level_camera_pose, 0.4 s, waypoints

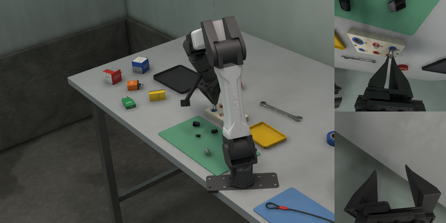R 732 849 1567, -2 100 -7, -100 -2 9, 75. L 74 908 1626, 40 86 30, -60 0 80, 8. Camera 964, -4 50 87, 100 9 0
R683712642498600493400498509075 L518727656540586530440500580008

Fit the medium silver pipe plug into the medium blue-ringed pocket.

L518728657540586530440500580000
